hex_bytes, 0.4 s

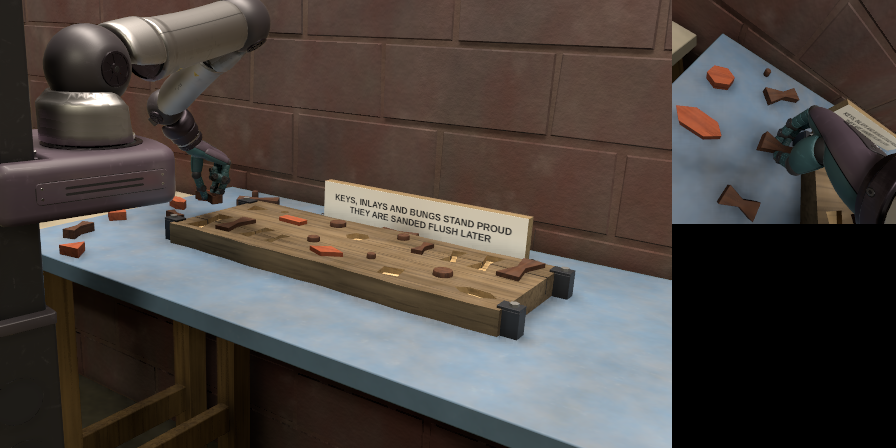R -279 388 1640, 0 100 0, 77 0 64, 8, tips 15 35 124, 24 56 125, 8 58 125, -10 40 59, -21 40 54. Base. Camera 444, 1 27 96, 100 -3 0

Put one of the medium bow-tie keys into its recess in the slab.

47A8D26C48117F3A27FFF8008008008008008008008008007F58157E77FA80D7F6800800800
